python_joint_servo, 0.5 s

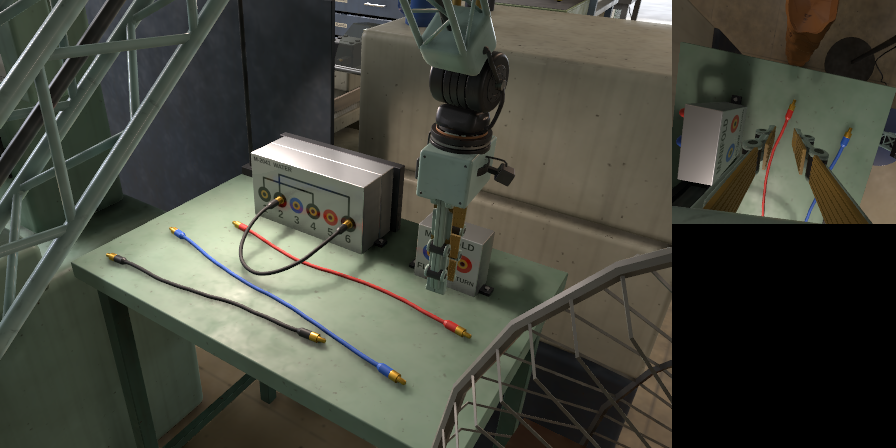R joints 6 42 99 1 39 80, 822 -75 105, 0 1 -100, -100 -6 0, 34. Torso joints 145. Base. Camera 55 -376 675, 71 48 -51, 57 -82 1
arm.servo_j([0.098, 0.737, 1.735, 0.013, 0.673, 1.399])
arm.gripper.move(0.034)
torso.move(0.145)
base.move(0.000, 0.000, 0.000)

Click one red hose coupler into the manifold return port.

arm.servo_j([0.133, 0.787, 1.752, 0.002, 0.608, 1.616])
